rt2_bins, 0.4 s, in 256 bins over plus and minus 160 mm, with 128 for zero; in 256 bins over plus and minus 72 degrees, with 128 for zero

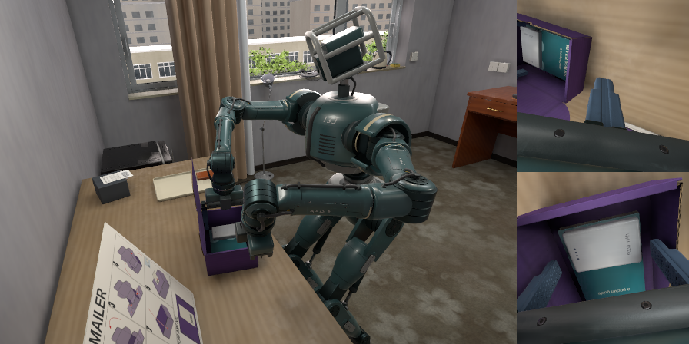R 490 50 858, 3 0 -100, -98 21 -3, 110. L 501 312 948, -9 -41 -91, 21 88 -42, 0. Base. Camera 719 863 1437, -35 -83 -43, -91 41 -4

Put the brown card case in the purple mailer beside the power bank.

0 102 85 175 128 128 128 0 128 128 128 128 128 128 255 128 128 128
